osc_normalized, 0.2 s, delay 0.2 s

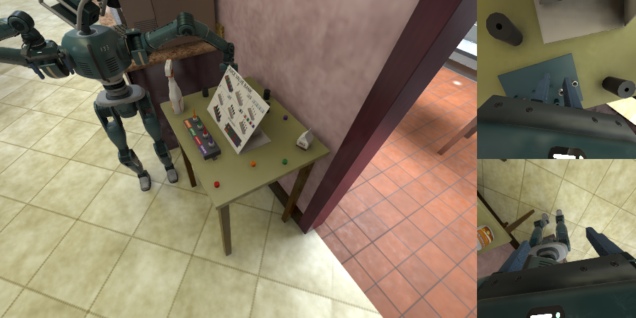R 279 -139 360, -1 0 -100, 0 -100 0, 110. L 181 692 77, 29 -8 -95, -28 -96 0, 26. Base. Camera 1412 316 907, -59 21 -78, 33 94 1

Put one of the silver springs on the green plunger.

[0.000, 0.000, 0.000, 0.000, 0.000, 0.000, -1.00, 0.000, 0.008, -0.010, 0.000, 0.000, 0.000, 0.52, 0.000, 0.000, 0.000]
